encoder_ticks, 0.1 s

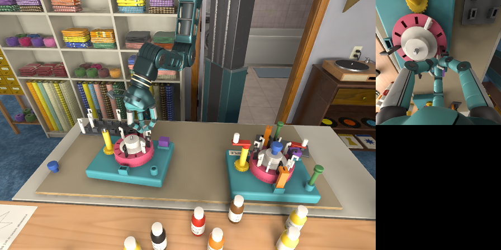R joints -41 15 99 -13 -75 -163, 431 267 133, 1 -2 -100, -93 -38 0, 3, tips 0 -10 152, 8 5 152, -9 5 152. Torso joints 839. Base. Camera 570 830 559, -39 -70 -59, -87 49 0
1585,2215,3171,1899,1190,194,3,0,-10,152,8,5,152,-9,5,152,839,0,0,2048

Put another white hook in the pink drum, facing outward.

1584,2214,3171,1899,1191,195,6,0,-12,152,10,6,152,-10,6,152,839,0,0,2048
